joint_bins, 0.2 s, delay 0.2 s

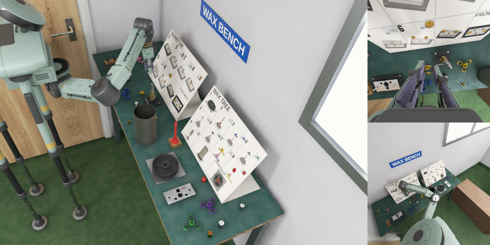R joints 64 109 -63 103 112 -107 54, 668 -57 176, 9 -1 -100, -10 -99 0, 20. Torso joints 571. Base. Camera 288 -1300 1163, 30 62 -73, 92 -38 5

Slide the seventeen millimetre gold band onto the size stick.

137 126 127 129 127 130 120 0 128 128 128 128
